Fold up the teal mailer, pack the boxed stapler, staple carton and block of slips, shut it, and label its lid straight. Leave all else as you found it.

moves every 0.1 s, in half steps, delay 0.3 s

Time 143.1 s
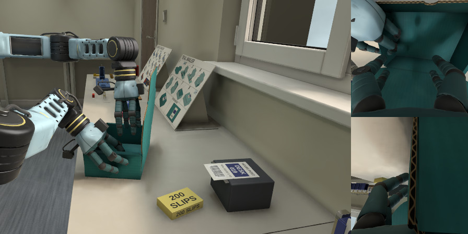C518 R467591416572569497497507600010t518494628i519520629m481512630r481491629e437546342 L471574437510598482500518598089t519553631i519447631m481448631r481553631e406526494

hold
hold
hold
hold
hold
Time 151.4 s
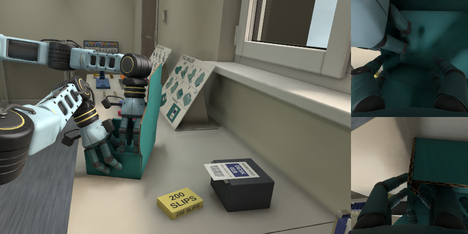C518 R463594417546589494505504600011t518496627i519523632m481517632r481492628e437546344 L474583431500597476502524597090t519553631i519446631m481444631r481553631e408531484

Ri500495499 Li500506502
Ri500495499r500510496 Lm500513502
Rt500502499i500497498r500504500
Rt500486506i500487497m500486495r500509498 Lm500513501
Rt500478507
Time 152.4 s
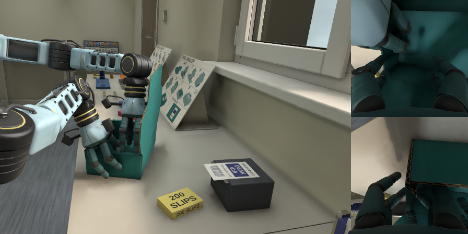C518 R462594418546589495505503600025t519474634i519515632m481511630r481490630e437546344 L474583431500597476502524597089t519553631i519448631m481446631r481553631e408531484

Lm500515502
hold
hold
R500506503 L497524500
R500508503 L497528503
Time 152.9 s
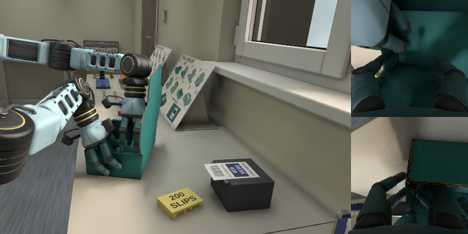C518 R462594418546589495505503600012t518487631i519515632m481512630r481490630e437546344 L474583431500597476502524597089t519553631i519448631m481446631r481553631e408531484

R500510503 L497532503i500504502m500516501
R500512503 L499536504i500504502
R500514503 L499536504
L497538503m500519502
L497536503i500507503
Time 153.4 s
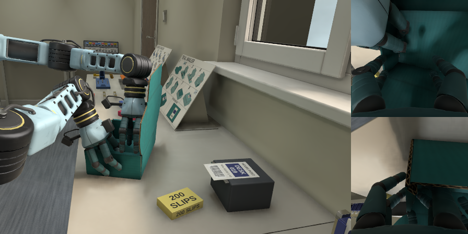C518 R462594417546589495505503600012t518487631i519515632m481512630r481491629e436547344 L474583432500597475502525597090t519553631i519446631m481445631r481553631e408531484

Li500508503m500522502
R500510503 Li500510503m500523502
Li500511503m500524502
Li500512503m500525502
Li500513503m500526502
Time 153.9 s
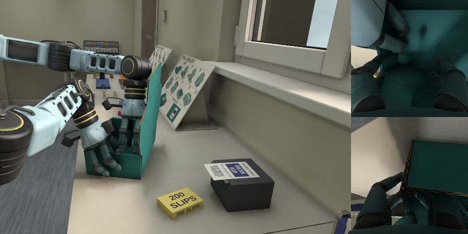C518 R462595417546589495505503600012t518487631i519515632m481511630r481490630e436547344 L474585432500597474502526597094t519553631i519442630m481442630r481553631e408532485

Li500513503m500526502
Li500514504m500527502
hold
Li500514504m500527502
Lm500509501
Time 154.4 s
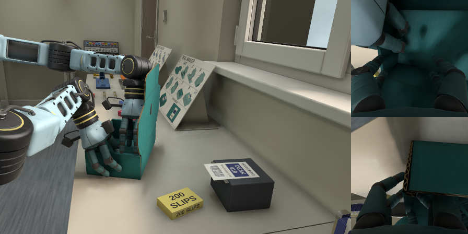C518 R462595418546589495505503600012t518487631i519515632m481511630r481490630e436547344 L474584432500596474502526596092t519553631i519444630m481444630r481553631e408532485

R500510503t500501499m500497499 L499526499i500522504m500487499
R500514503 L500528500i500526504m500482499
Rm500498499r500518492 L500528503i500528504m500485498
R500516503 L500530503i500531504m500492499
Li500533504
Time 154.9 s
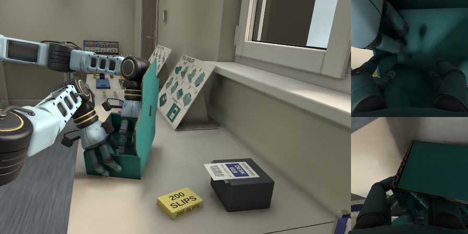C518 R462595417546589495506503600010t518487630i519514632m481510629r481488631e436547344 L473586432500597475502525597100t519553631i519436629m481458632r481553631e408533484

R500516503 Li500536504
Li500538504
R500516503 Li500539504
Li500541503
Li500542503
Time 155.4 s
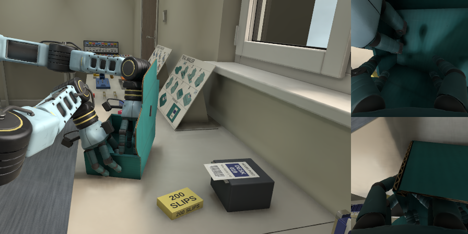C518 R462595418546589495506502600010t518488630i519514631m481510629r481488630e436547344 L473586433500597474502526597100t519553631i519437628m481448631r481553631e408533485

Li500543503
Li500544502
L500530500i500545502
R500512503 L500526500i500546501
R500510500 L499522501
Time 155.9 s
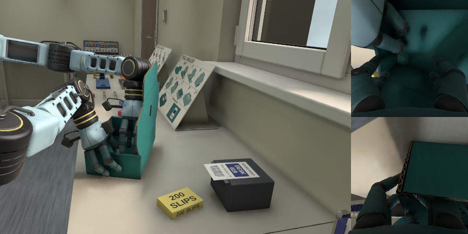C518 R462595418546589495506502600009t518488630i519513631m481510629r481489630e436547344 L473585433500596473502527596097t519553631i519440629m481448631r481553631e408533485

R500508500 L499518501
R500506500i500496499m500495498 L499516501
R500504500m500494498r500513494 L499514499
R500502500499500501500m500493498 L499512501i500537500m500497500
Lm500496499
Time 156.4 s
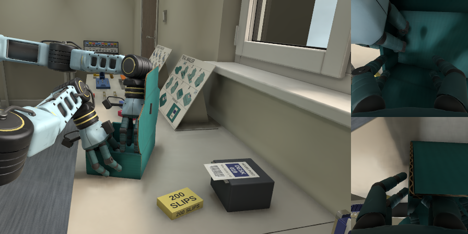C518 R462595418546589495505503600010t518488630i519514632m481512630r481492629e436547344 L474584433500596474501526596088t519553631i519448631m481449631r481553631e408532485

Li500534499m500494499
Li500533499
Li500532499m500493499
Lm500492498
Ri500496499m500494498r500510495 Li500531499
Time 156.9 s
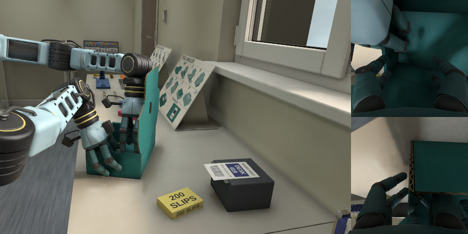C518 R462595418545589495505503600011t518488630i519515632m481513630r481492629e436547345 L474583432500597476501524597086t519553631i519451632m481451632r481553631e408531484

Ri500499499m500498499r500504498 Li500530499m500491498
R500502500t500499500i500501500m500501500r500499500 Li500529499m500499500
R500500500t500497500i500503500m500503500r500497500 Lm500503501
Rt500496500i500504500m500504500r500496500 L499516504i500528500
R500498500 L499510504i500527500e503490494
Rt500498500i500503499r500495500 L499504504i500526500
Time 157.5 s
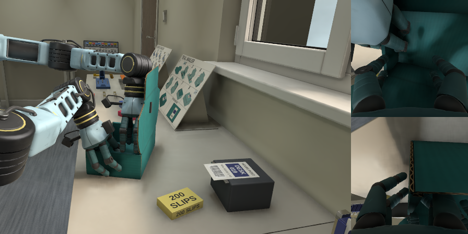C518 R462595418545589495505503600012t518488630i519516632m481514630r481491629e436547345 L474583432500597477501523597085t519553631i519451632m481443630r481553631e408531484

Rt500498500i500501499m500502500r500495501 L499496504i500525500
Rt500498501r500495502 L499492507i500523500
Rt500498501 Li500518499
Ri500499500r500498501 L499496501i500499500
Li500481499
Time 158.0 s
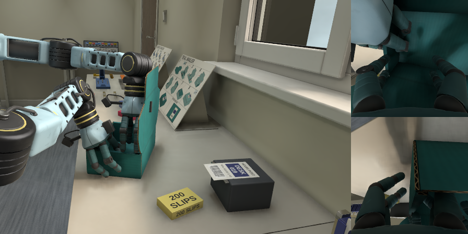C518 R462595418545589495505503600021t518483630i519520631m481518631r481485629e436547345 L474582432500598478501522598081t519553631i519455633m481446631r481553631e408530484

Rm500500501r500499500 Li500478499
Li500483498
hold
hold
hold
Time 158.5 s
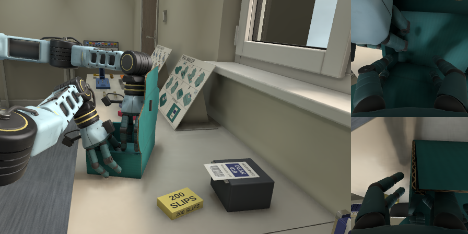C518 R463595418545589495505503600022t518481631i519520631m481519631r481482631e436547345 L474582433500598481501519598080t519553631i519456633m481446631r481553631e408529484

R497500500 L494498500
hold
hold
hold
L497498497506506500500
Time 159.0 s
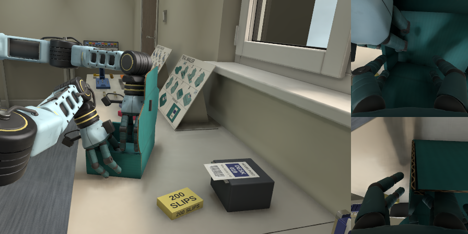C518 R463595418545589495505503600022t518481631i519520631m481519631r481481631e436547344 L474582433500598481501519598089t519553631i519447631m481446631r481553631e408529484

R499500499 L497498494511512497500
L497502494511514497500
L497508497508510497500
R497500500 L497516503
L496518504503502500500
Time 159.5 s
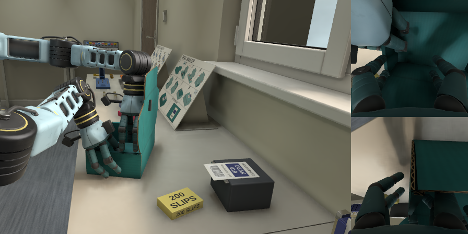C518 R462595418545589495505504600022t518481631i519520631m481519631r481481631e436547344 L473581432500599484505516599089t519553631i519447631m481446631r481553631e409528483

L496520504
L497522503i500502501
L497518503m500503501
L497514500i500505502m500505501
L497504497
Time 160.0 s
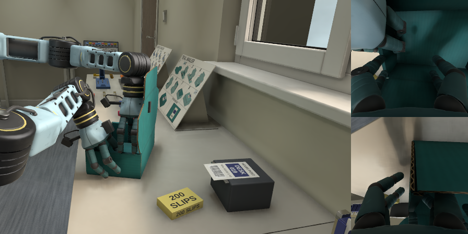C518 R462595418545589495505503600022t518481631i519520631m481519631r481481631e436547344 L473583433501599486509514599092t519553631i519444630m481444630r481553631e409528482

L497494497i500507502m500506502
L496488496m500506502
L496484496i500506502m500506501
L497486497
Li500502500m500501500
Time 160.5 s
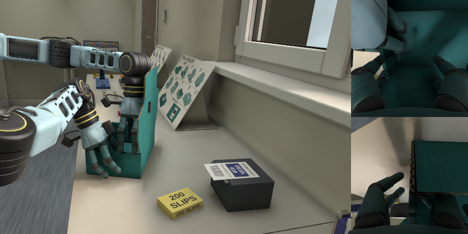C518 R462595418545589495505504600022t518481631i519520631m481519631r481481631e436547344 L473582432500599485509515599091t519553631i519446631m481446631r481553631e409529482

L497496500501500499500i500498499m500498500
L497498500i500497499m500497500
hold
hold
Rt500488500i500511500m500512500r500488500 L494492506t500488500i500511500m500510500r500489500
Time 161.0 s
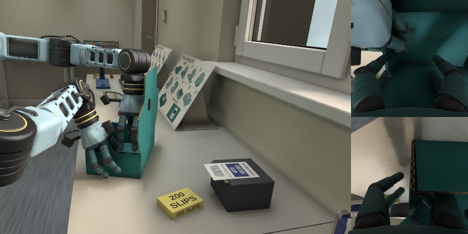C518 R462595418545589495505503600022t518481631i519520631m481519631r481481631e436547344 L473581432500599487509513599087t519553631i519449632m481449632r481553631e409527481

Rt500476500i500523500m500524500r500476500 L489484514
Rt500470500i500530500m500531500r500469500 L482472530t500498500i500504500m500505500r500495500
R497496500m500523499 L474464550501500499500t500494500i500511500m500510500r500489500
R496486501r500487499 L469460578504500496500t500498500i500503500m500503500r500496500
R494472500 L465462605505500491500t500492499i500510499m500510499r500489499e462480600
R490452499 L461468629507500490500t499500500i500498500m500499500r500501500
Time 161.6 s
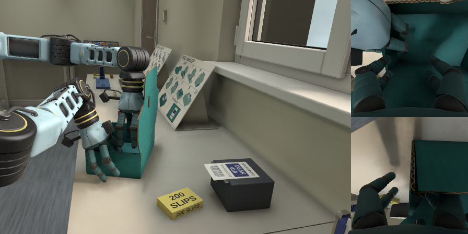C518 R462595418545589495505503600063t518459632i519538632m481538632r481462632e436547344 L472579434501599487509512599071t519543631i519456631m481456632r481545631e408527484

R487434499 L458474645507502490500t500501500i500497500m500498500
R486422497 L453484652507508490500i500496500r500504500
R487418493e513458498 L451494655505516491500
R495422473500500506500e511446474 L446508654501528493500
R503430445502498510500e502446446 L445516652499536496500
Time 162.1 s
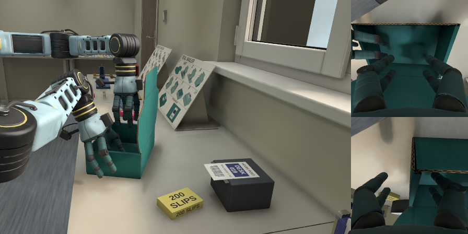C518 R461588417545589495505503600086t518449631i519551631m481551631r481449631e437545344 L466571455507599491509509599063t518540631i519461631m481461632r481539631e400524505

R514444408505498518500e485454406 L443522651497542497500
R522456374505496524500 L442526647497542497500
R527466351506496528500 L443526643497542497500
R529470340506496531500 L446524634497540497500e426502537
R529472337506496531500 L455518610499532499500
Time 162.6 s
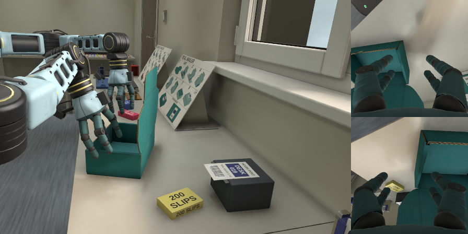C518 R461573411541591496504502600086t518449631i519551631m481551631r481449631e438535337 L456573487511599489529507596065t519541631i519459631m481459632r481541631e380525525

R529472337505496532500 L468514580499524499500
R529474340505496530500 L481508546500514500500
R528474350506496528500
R523480378505498524500
R515484409503498517500 L497498500
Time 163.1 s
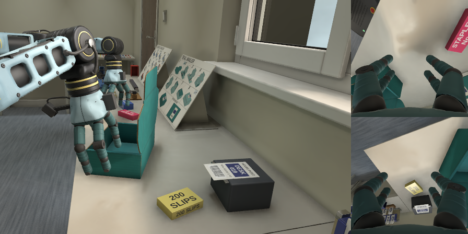C518 R466567380521598502500498600086t518449631i519551631m481551631r481449631e425530310 L446577512509598484552509585065t519541631i519459631m481459632r481541631e365526533

R508492449
R502496474499500504500
hold
hold
hold
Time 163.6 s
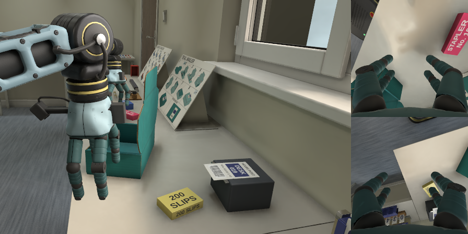C518 R470563356506600506499494600086t518449631i519551631m481551631r481449631e415527300 L445578515509598484555509583065t519541631i519459631m481459632r481541631e364527533

B500501500
B501508497
B503522493
B506537488
R497496511 B508550484
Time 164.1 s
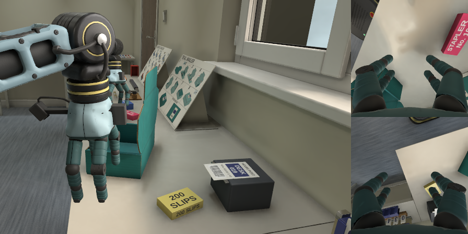C518 R471563355505600505499495600086t518449631i519551631m481551631r481449631e415526300 L445578515509598484555509583065t519541631i519459631m481459632r481541631e364526533

B510557482
B510560481
B509556482
B508548484
B506536488
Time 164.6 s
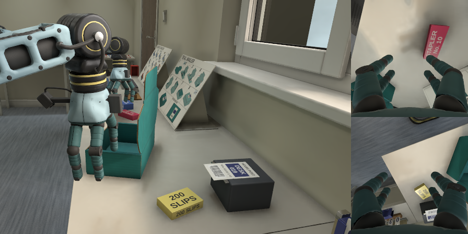C518 R466563372505600505504495600086t518449631i519551631m481551631r481449631e408527317 L448578533508598484559509580065t519541631i519459631m481459632r481541631e367527552

B503521493
hold
hold
hold
hold
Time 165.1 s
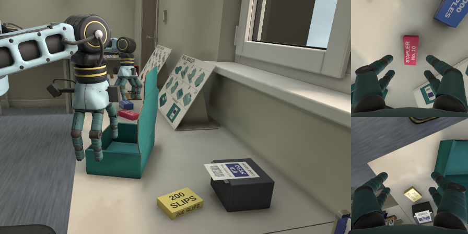C518 R462563387506600504508495600086t518449631i519551631m481551631r481449631e401527336 L451578548507598483562509578065t519541631i519459631m481459632r481541631e373526573

hold
hold
hold
hold
L499510499
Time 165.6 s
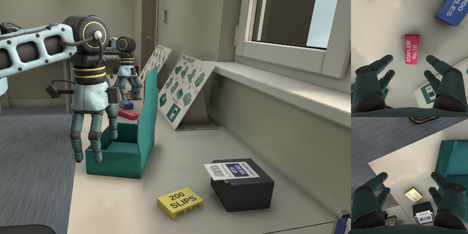C518 R462563386506600505508495600086t518449631i519551631m481551631r481449631e401527336 L451578547507598483562509578065t519541631i519459631m481459632r481541631e372526573

L499524501
L499544501
L499558501
L499562499
L499560499
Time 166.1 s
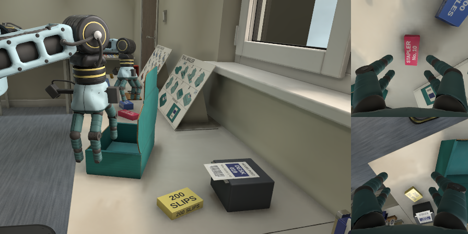C518 R462563385506600505508495600086t518449631i519551631m481551631r481449631e401527336 L451580547507598483562509578065t519541631i519459631m481459632r481541631e372527573

L499552499
L497544500
L497534500
L497526500
L499516501
